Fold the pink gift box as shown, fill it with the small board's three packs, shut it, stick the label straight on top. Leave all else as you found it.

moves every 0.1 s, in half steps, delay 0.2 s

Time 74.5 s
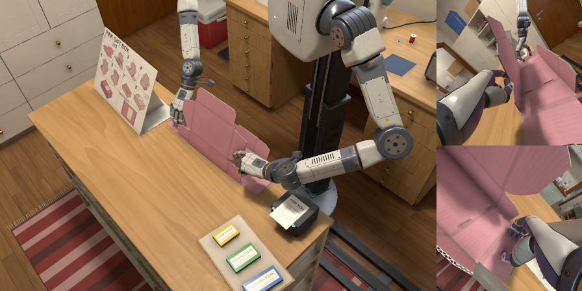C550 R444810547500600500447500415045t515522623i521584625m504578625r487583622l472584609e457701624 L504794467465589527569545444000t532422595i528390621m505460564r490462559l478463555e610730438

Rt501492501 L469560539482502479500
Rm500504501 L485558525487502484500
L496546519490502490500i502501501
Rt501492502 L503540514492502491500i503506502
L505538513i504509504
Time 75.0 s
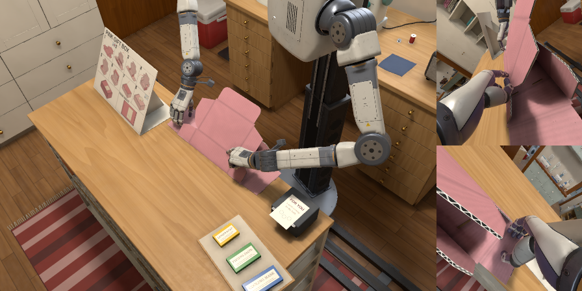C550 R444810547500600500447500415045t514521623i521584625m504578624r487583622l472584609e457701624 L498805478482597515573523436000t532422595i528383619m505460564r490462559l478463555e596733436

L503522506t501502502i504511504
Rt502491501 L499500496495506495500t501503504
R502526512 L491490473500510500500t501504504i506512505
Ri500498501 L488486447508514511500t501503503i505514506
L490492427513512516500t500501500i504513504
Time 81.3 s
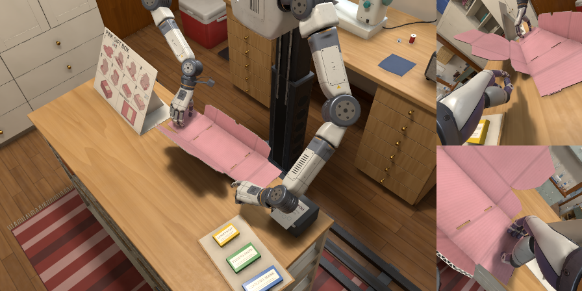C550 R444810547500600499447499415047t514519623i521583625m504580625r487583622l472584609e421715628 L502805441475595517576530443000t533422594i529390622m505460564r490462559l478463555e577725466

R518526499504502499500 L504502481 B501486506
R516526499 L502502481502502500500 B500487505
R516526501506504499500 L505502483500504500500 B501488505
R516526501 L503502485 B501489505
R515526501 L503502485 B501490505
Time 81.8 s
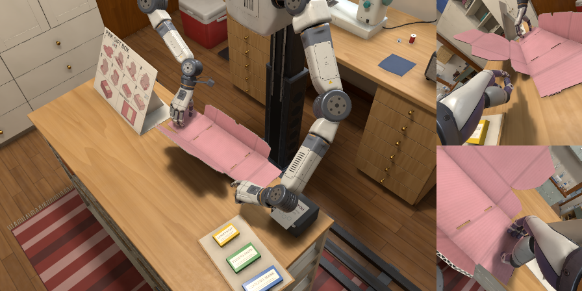C550 R444810547500600499447499415048t514519623i521583625m504581625r487583622l472584609e417718628 L502805441476596517577530443000t533422594i529390622m505460564r490462559l478463555e571725471

R513526502 L502502487 B501490504
R513526502504502499500 L501500485502502500500 B500491503
R511526504 L500502488 B500492503
R509526506 L500500490 B501494503
R507526507 L500502492 B500495503
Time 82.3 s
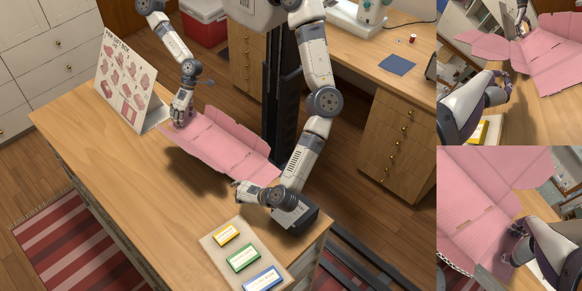C550 R444810547500600499447499415048t514519623i521583625m504581625r487583622l472584609e414720627 L502805441475595517577530443000t533422594i529390622m505460564r490462559l478463555e565725474

R505526507 L500502492 B500496502
R506526509 B500497501
R506526509506502497500 L499502496 B500497501
hold
hold
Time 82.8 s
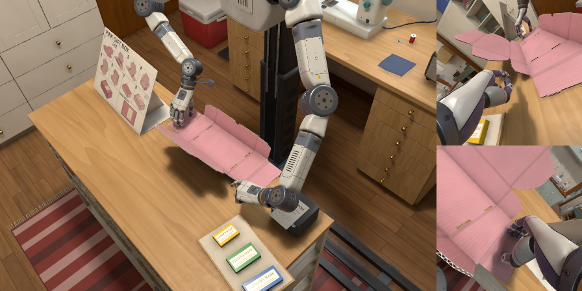C550 R444810547500600499447499415048t514519623i521583625m504581625r487583622l472584609e413721627 L502805441475595517577530443000t533422594i529390622m505460564r490462559l478463555e562724476

hold
R498502498500500500500
hold
R498502498m500501500 Le496512511
Rt500497500i500501500m500501500 Le491520518
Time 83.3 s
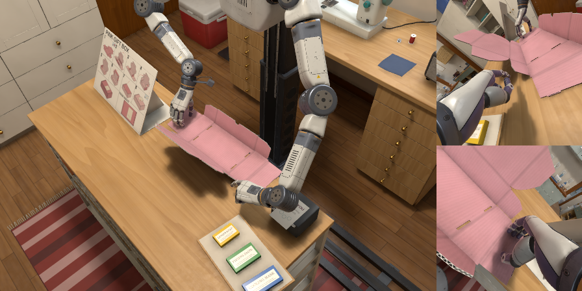C550 R444810548500600499447499415049t514518624i521583626m504581625r487583622l472584609e412722627 L502805441475595517577530444000t533422594i529390622m505460564r490462559l478463555e562724476

Ri500501500 Le488522521
Rt500497500 Le487520517
R500502502 Le487518517
Rt500497501 Le485518517
Le483518516
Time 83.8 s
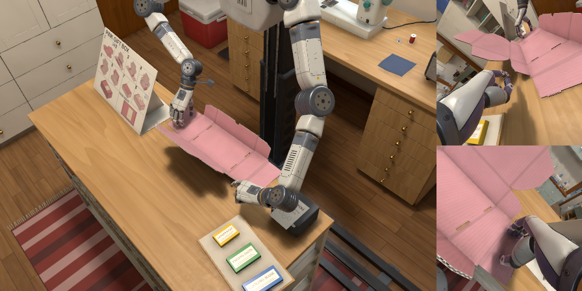C550 R444809547500600499447499415055t515512624i521582626m504582625r487583622l472584609e413722627 L502805441475595517577530444000t533422594i529390622m505460564r490462559l478463555e560728479

Le483516516
Rt500497500
hold
hold
R503474504 L501502506500492498500
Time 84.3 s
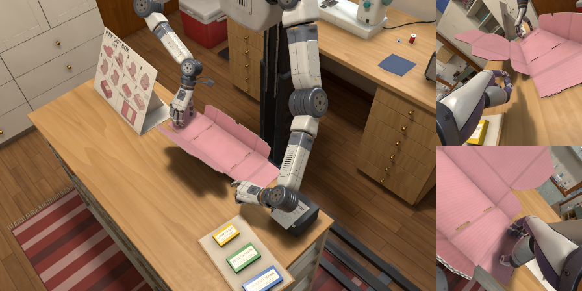C550 R444809547500600499447499415056t515512625i521582626m504582625r487583622l472584609e412722627 L502805441475595517577530444000t533422594i529390622m505460564r490462559l478463555e557732483

R505442507500498500500 L505506513500482498500
R505412507t500500499e471460510 L508510521500472498500
R509404506502496502500t500502500 L506508523500466498500
R516420497502488502500t500502500 L507510525500464498500
R520444488502478500500 L507510525499464496500
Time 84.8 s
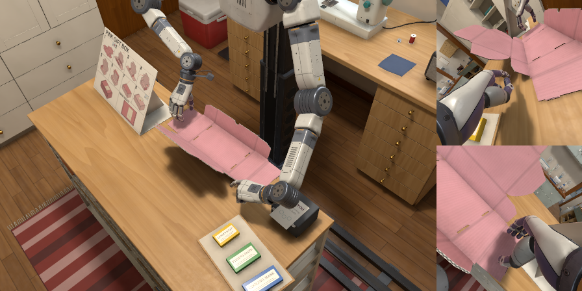C550 R445800548500600499447499415058t515509625i521582626m504582625r487583622l472584609e409718629 L502806443475596514583529452000t533422594i529390622m505460564r490462559l478463555e563736488

R524472479500470500500 L509512525499464496500
R530488474500464500500 L507510525498464498500
R534498473500462500500e491482463 L507510525498466498500
R533498471500460500500 L506510523500468498500
R533498469500460500500 L505508517500474498500
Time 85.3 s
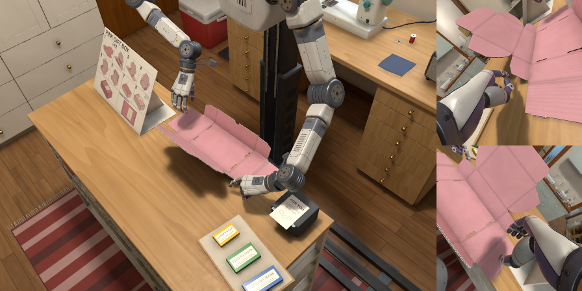C550 R450787546500600500462500408056t515511625i521582626m504582625r487583622l472584609e405711626 L504808449475597507594526477000t533422594i529390622m505460564r490462559l478463555e576742504

R533498469500462500500 L503506514500480498500
R533498471500462498500
R533496471500462498500
R531496472500462500500
R533496469500460500500e498464437 L502502500500500500500
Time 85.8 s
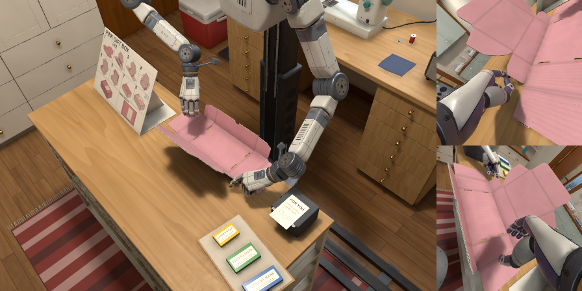C550 R459786538500600500498500400056t515511625i521582626m504582625r487583622l472584609e403706616 L505810453476597501597524499000t533422594i529390622m505460564r490462559l478463555e582744514

R533498469500460500500e499458433
R533498469502462500500
R533500471502462500500
R533504469500464500500
R532524467500472498500
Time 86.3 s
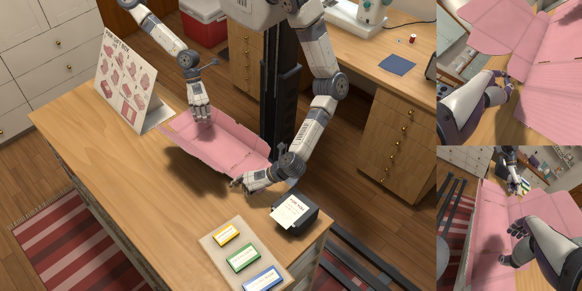C550 R467786530500600500532500405056t515511625i521582626m504582625r487583622l472584609e404698600 L505810453476597500597524499000t533422594i529390622m505460564r490462559l478463555e582744514

R532546465500482498500
R527562468e536558477
R521562473e535576499
R513552483e527570513
R508540490e521552512
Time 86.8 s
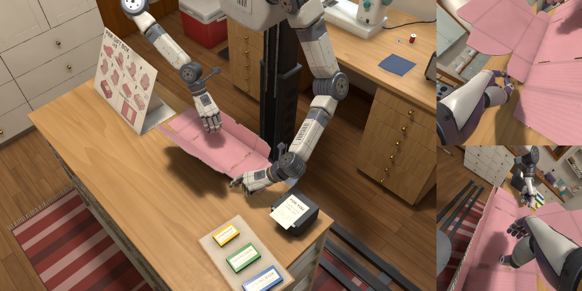C550 R475794522500600500551500414056t515511625i521582626m504582625r487583622l472584609e410698586 L505810453476597500597524499000t533422594i529390622m505460564r490462559l478463555e582744514

R503534495e516538511
R502534498 L500500500
R502532498
R500532500
R500532500
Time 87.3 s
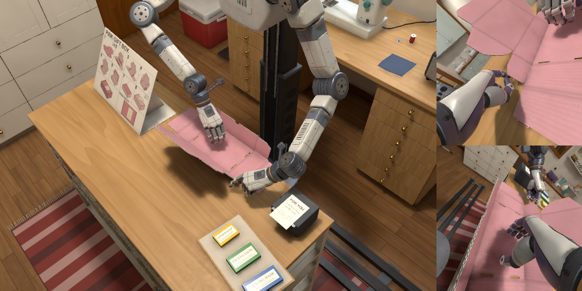C550 R477804519500600500551500414056t515511625i521582626m504582625r487583622l472584609e416710588 L505810453476597500597524499000t533422594i529390622m505460564r490462559l478463555e582743514

R500532500
R500520500
hold
Rt500502500
hold
